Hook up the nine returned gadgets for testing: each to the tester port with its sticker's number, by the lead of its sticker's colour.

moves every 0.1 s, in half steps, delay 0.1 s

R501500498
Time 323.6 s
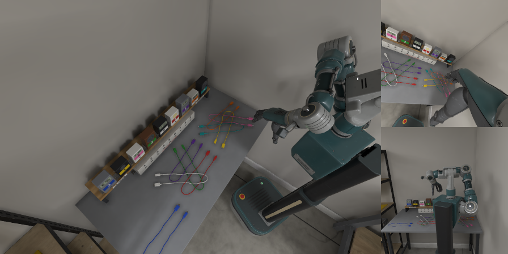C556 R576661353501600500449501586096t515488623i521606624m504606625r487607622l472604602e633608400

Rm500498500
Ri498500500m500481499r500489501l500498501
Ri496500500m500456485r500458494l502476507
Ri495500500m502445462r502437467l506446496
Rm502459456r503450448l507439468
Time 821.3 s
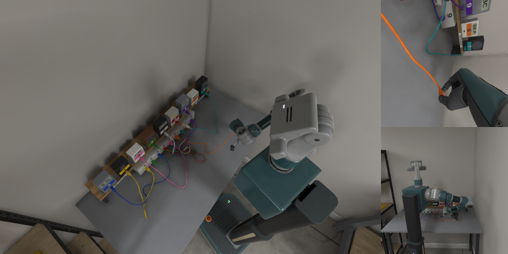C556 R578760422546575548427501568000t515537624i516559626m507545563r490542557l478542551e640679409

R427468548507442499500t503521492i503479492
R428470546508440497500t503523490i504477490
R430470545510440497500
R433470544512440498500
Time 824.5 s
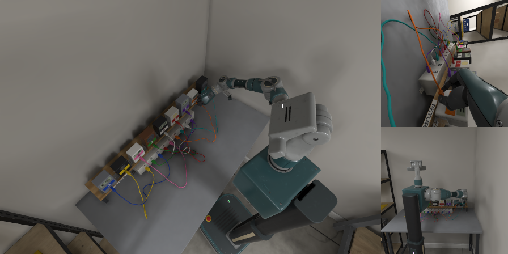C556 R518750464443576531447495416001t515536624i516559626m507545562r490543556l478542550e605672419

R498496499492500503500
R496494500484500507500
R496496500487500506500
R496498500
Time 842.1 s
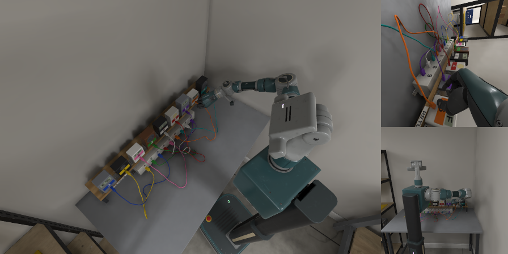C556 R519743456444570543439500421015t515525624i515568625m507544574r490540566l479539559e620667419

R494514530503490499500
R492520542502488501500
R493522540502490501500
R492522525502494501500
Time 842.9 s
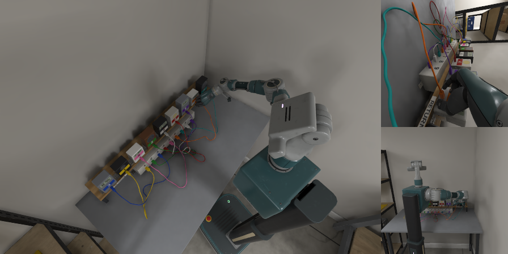C556 R517750466440570539446501416016t515525624i515568625m507544574r490540566l479539560e608675419

hold
Rt500504500i500495500
hold
Ri500495500
Rt500503500i500495500
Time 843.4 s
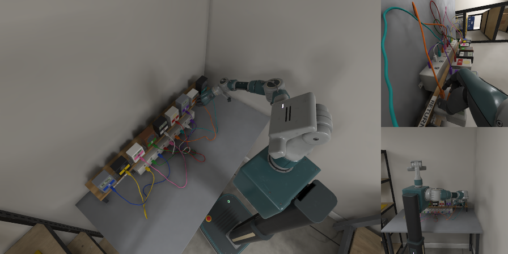C556 R517750466440570540446501416011t515528624i515564625m507544574r490540566l479539560e608675419

Rt500503500i501495500
Rt500503500i501495500
Rt500503500i501495500
Rt500503501i499500500
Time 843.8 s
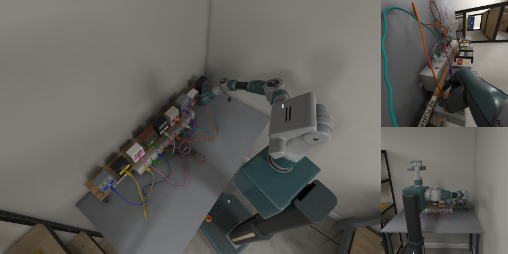C556 R517750466440570540446501416005t515531624i516559626m507544574r490540566l479539560e608675419

Rt500503501
Rt500501500i500497499
Rt500506498i502489497m500500499r500500499l500500499
Rt501513495i503482494m500500497r500500497l501500497
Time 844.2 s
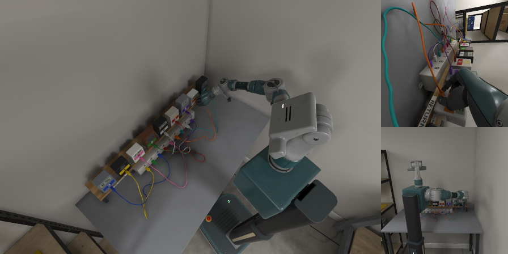C556 R517750466440570540446501416003t515533625i516558626m507544574r490540566l478539560e608675419

Rt502518493i504479492
Ri503481492m500500497r500500497l501501497
Rt502518493i502480492m500500497r500500497l501500497
Rm500500497r500500497l500500498
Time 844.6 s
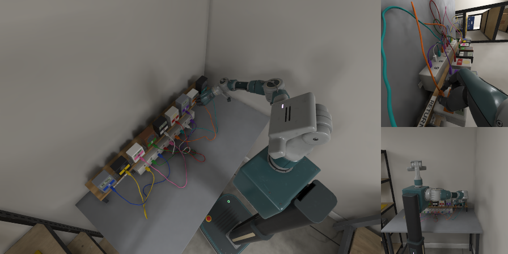C556 R517750465440570539446501416001t515534624i516556625m507544570r490540562l479540556e608675419

Rm500500497r500500497l500500498
Rm500500497r500500497l500500498
hold
Rm500500497r500501498l500501498
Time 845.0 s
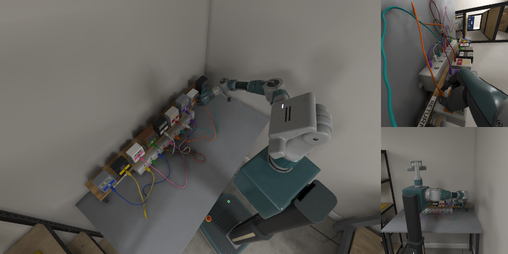C556 R517750466440570539446501416001t516534624i519557626m507544566r491540558l479540553e608675419

hold
hold
R500498496500504500500m500501498r499501499l500501499
R498498495499510497500
R498496495499512497500
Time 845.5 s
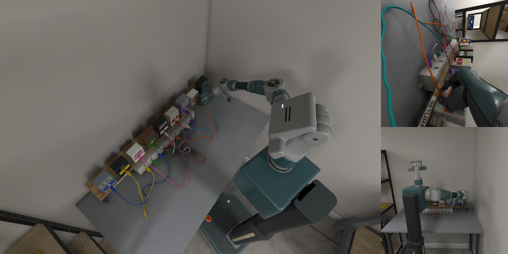C556 R517750465442570541443501418001t516534624i519556626m507545563r490541557l478541551e609675419

R498496495499512497500t503518494r500501499
hold
hold
R499498497500500500500
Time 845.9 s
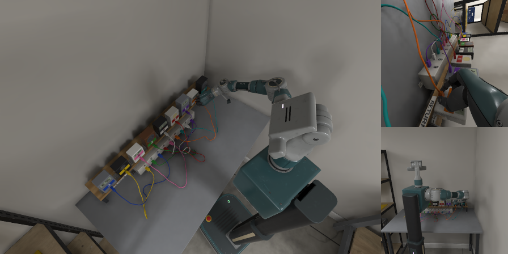C556 R517750465445571543439500421002t516533624i519556626m507545563r490542556l478541551e610673419

hold
Rt504519493r500501499l500501500
R499498497t504523491i502478490r500501500
R497498503t505531486i504470484
R493496508t505532485i505469483
R492494514497502503500t506532485
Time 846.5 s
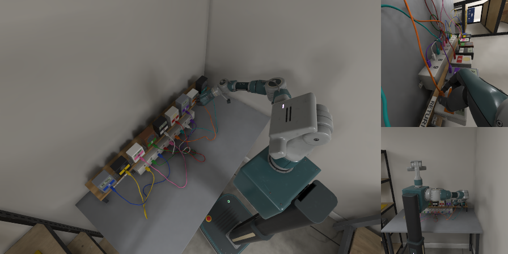C556 R517750465444571543439500421001t516534624i516556626m507545563r490543556l478542551e609674419

R492492514496502505500
R493498512504502500500
R492502510514502493500
R491500512512502492500
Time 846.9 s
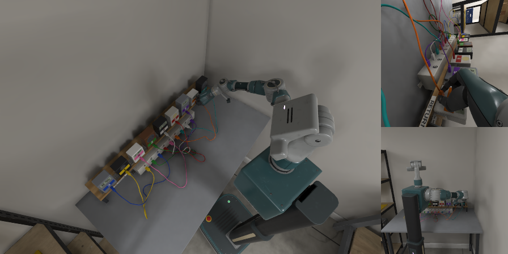C556 R516750466445572543439502420001t517535624i517556626m507545563r490543556l478542551e608674419

R493496512
R494496515499502504500
R494496515495502507500t502530486i506468482
hold
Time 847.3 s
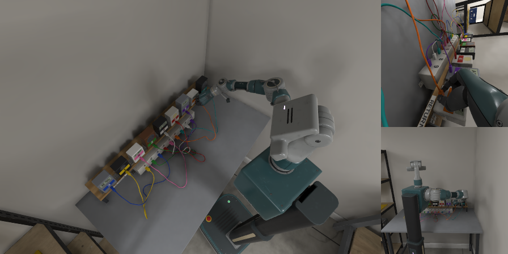C556 R516750466445572542440501420000t518536623i516557626m507545563r490543556l478542551e607674419

R493496512501504503500
hold
hold
R490496509
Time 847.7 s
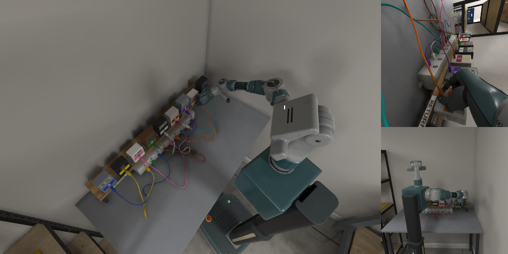C556 R516750466445572542439500421000t518536623i517557626m507545563r490543556l478542551e607674419

R489496506
R489496506
R491496505
R497498503t500529486i506467482
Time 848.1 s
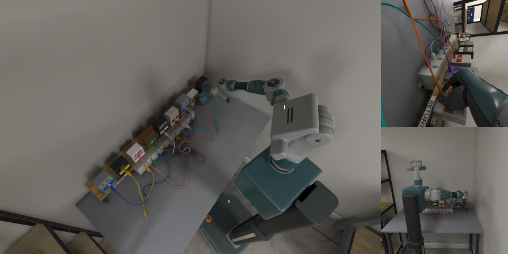C556 R516750466445572543439500421000t519535623i517557626m507545563r490543556l478542551e607674419

R501498498502500501500
R504498495
R505500493
hold
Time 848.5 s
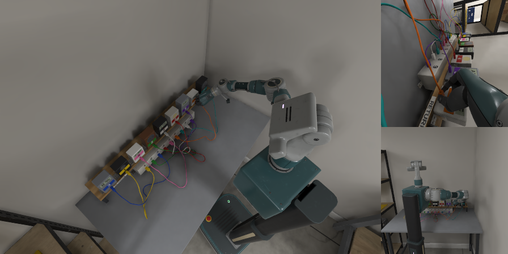C556 R516750465445571543439500421001t517535623i516557626m507545563r490543556l478542551e609674419

hold
R502498494
hold
Rt501523491i505474488
Rt500508498i501491497
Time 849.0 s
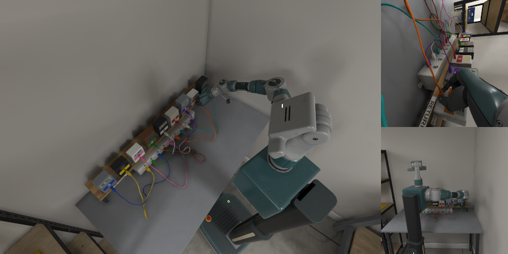C556 R516750465445571543439500421001t516535624i516557626m507545563r490543556l478542551e610674419

Rt500499500i500501500
Rt500499500
Rt500498500i500501500
Ri500501499
Rt500495500i499506499m500500502r500499501l500499501
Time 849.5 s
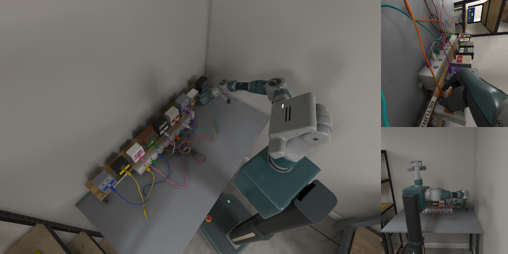C556 R517750465445571543439500421005t516533624i516560626m507545563r490543556l478542551e610674419

Rt500492500i500511499m500501504r500498504l500500503
Rt499494501i499509500m500500505r500499503l500499504
Ri500504500m500498507r500499507l501498506
Rl501497504
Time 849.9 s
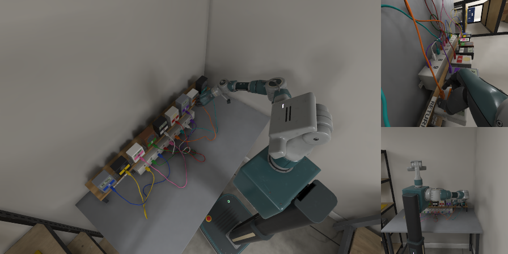C556 R517750465445571543439500421016t515526624i515569625m507545567r490541560l478541555e610674419

Ri500499500m500500502l500499502
Rm499500502r500500502l500500502
Rr500500502
R500496494m500500502
R504480484m500500502
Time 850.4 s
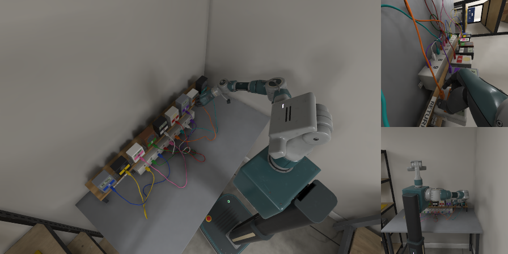C556 R517750465445571543439500421016t515525625i515569625m506543572r490540566l478540559e610674419

R507464471m500500502
R510460459500500500500
R507468455
R504482469
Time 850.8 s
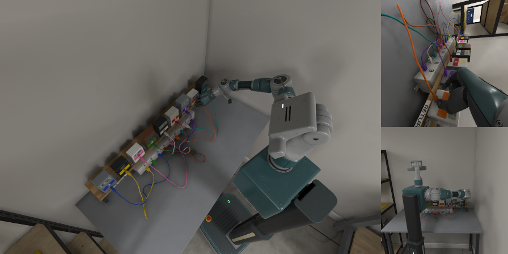C556 R518744459445571543439500421016t515525625i515569625m506543574r490540566l478540559e617667419

hold
hold
hold
hold
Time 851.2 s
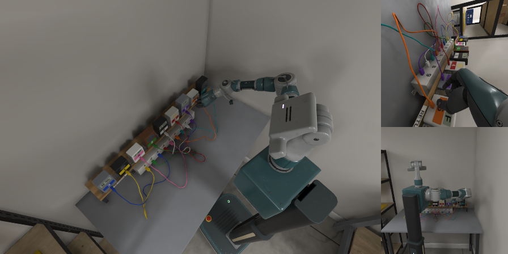C556 R518743457445571543439500421016t515525625i515569625m506543574r490540566l478540559e618667419

hold
hold
R501500498
hold
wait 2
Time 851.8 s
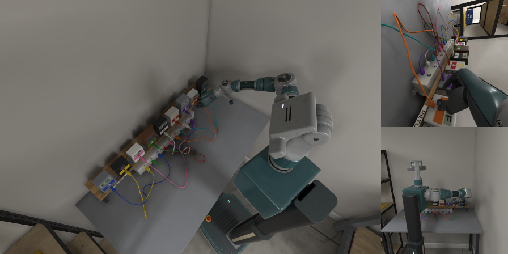C556 R519743457445571543439500421016t515525625i515569625m506543574r490540566l478540559e618667419

R496492473500498500500t500503499i500499500
R491488447t501509498i501493499m500500499r500500499l501500499
R482484422501498498500t500503500i500498500m500501500r499500500l501499500
R469484406501496498500t501507498i501493498m500500499r500500498l500500499
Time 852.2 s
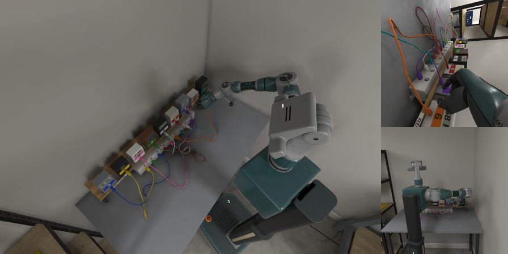C556 R517741447444572542440500420008t516531624i516565625m506543573r490540566l479539559e620664419

R456488399t499496501i499502501m500500501r500500501l500500501
R450494398
R444498402501498503500i499503501r500500501
R439500405
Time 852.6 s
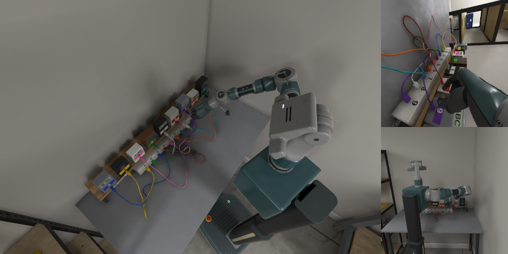C556 R506740427444571542441501419012t515528625i515567626m506543574r490540566l479539560e614659420

R436502406501500503500t500499500
R434502407503500503500
R430506410
R426506416501500503500
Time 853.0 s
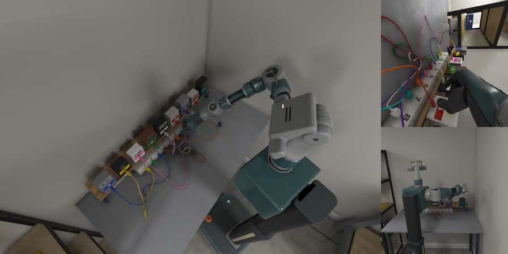C556 R492741408442570543441501419013t515527625i515567626m506543574r490540566l479539560e596656421

R419508427499504502500
R417512439498504499500
R429512457499504497500
R447508477499504497500
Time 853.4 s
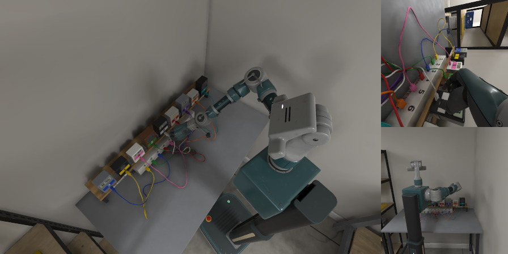C556 R475743395444570544439501421013t515527625i515567626m506543574r490540566l479539560e576656416

R474504490
R493500495
hold
hold
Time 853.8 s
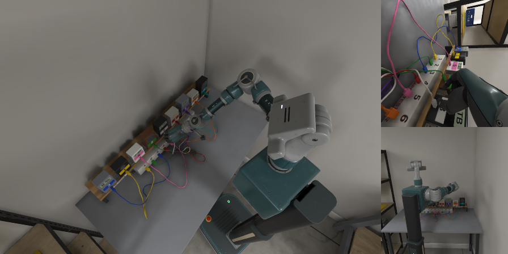C556 R472744395445571544438501421013t515527625i515567626m506543574r490540566l479539560e572656415

hold
R499500497
R499502497
R498502499
hold
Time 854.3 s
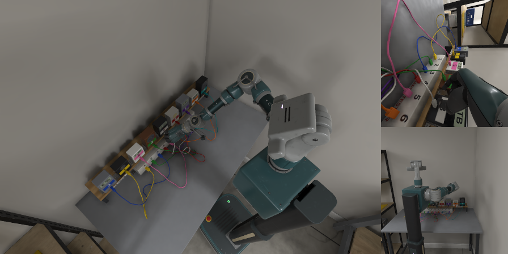C556 R472744395445571544438501421013t515527625i515567626m506543574r490540566l479539560e572657415

hold
hold
R494506510498506499500
R487512523498514499500
R484516530498516499500
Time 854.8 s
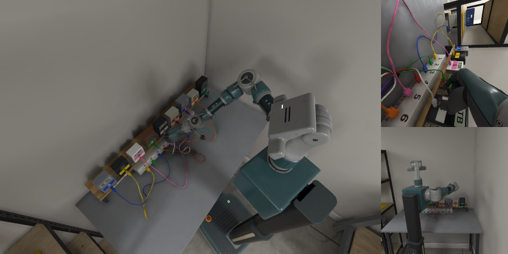C556 R471745397446571545436500423013t515527625i515567626m506543574r490540566l479539560e571658414

R484518530500516500500
R487520521500510500500
R493518508500504500500
R497510501
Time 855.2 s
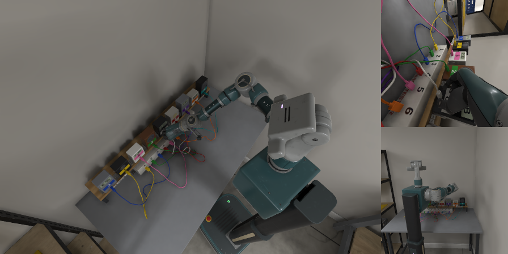C556 R468749403451572549429500429013t515527625i515567626m506543574r490540566l479539560e569662413

hold
hold
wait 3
R501498496
hold
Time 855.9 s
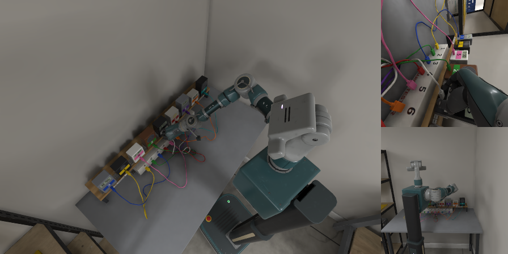C556 R468750403451572549429500429013t515527625i515567626m506543574r490540566l479539560e569662413

hold
hold
Rt500506500i500495500
hold
Ri500494500
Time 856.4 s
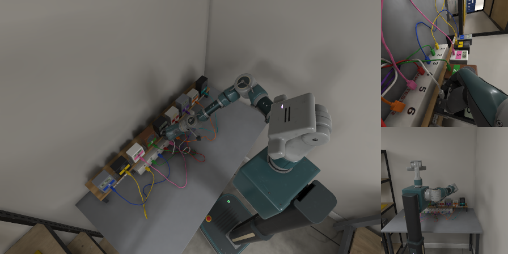C556 R468750403451572549429500429007t515531625i515563626m506543574r490540566l479539560e569662413

Rt500505500i501494500
Rt500505500i501494500
Rt500505500i500499500
Rt501504498i501494498
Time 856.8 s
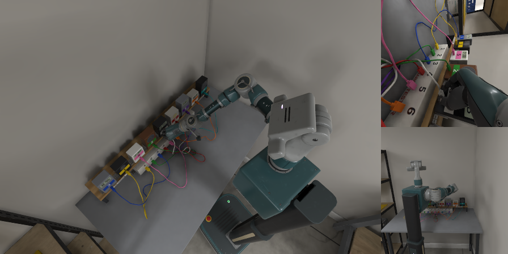C556 R468750403451572549429500429002t515535625i516560626m506543574r490540566l479539560e569662413

Rt501511496i502487495m500500497r500500497l500500498
Rt502518493i504480492
Rt502519493i504480492m500500497r500500497l501500497
Rm500500497r500500497
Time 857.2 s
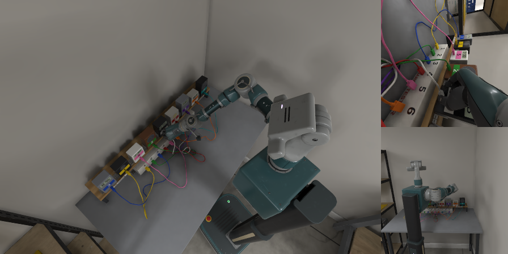C556 R468750403451571549429500429000t515536624i519558626m506543571r490540564l479539558e569662413

Ri500481492m500500497r500500497l501501497
Rm500500497r500500497
Rm500500497r500500497l500500498
Rt503519493m500500497l500500498
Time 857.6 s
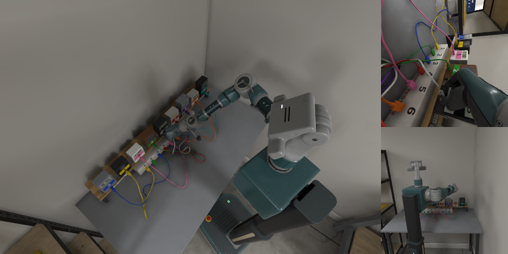C556 R468750403451572549429500429000t514536624i516558625m506544568r490540560l479540555e569662413

Rt504519493m500500497r500501497l500500498
hold
Rm500501497l500501498
hold
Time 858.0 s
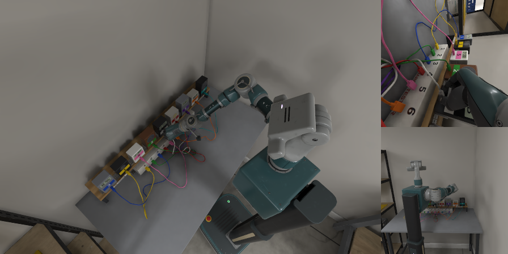C556 R468750403451572549429500429000t515536624i516558625m506544564r490541557l479541552e569662413

Rr499501499
hold
R501498498500498500500
R500498500500494500500r500501499l500501499
R502500501502490501500
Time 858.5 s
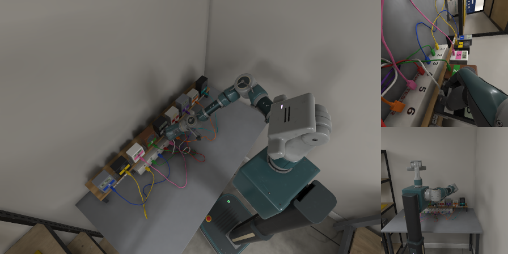C556 R468750403450572548431500428001t515536624i516558625m506545563r490542556l478541551e570663414

R502500501502488501500
R502500501502488501500
R501500503502490501500
R501498503500492500500
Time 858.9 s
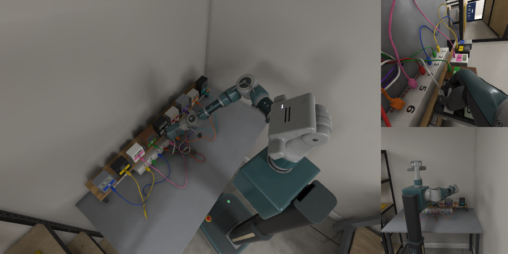C556 R468750403445571545437500422001t515536624i516558625m506545563r490543556l478542550e572665414

R500498500500496500500
hold
hold
R498500499t504523491i504478491l500500501
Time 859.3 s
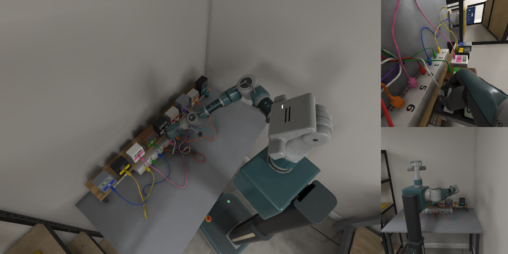C556 R468750403444571543439500421001t515536624i516558625m506545563r490543556l478542550e573665415

R497500503t505531485i506470485
R494498509t505532484i506469484
R492496510497500503500i507468483l501500500
R491494512496500505500
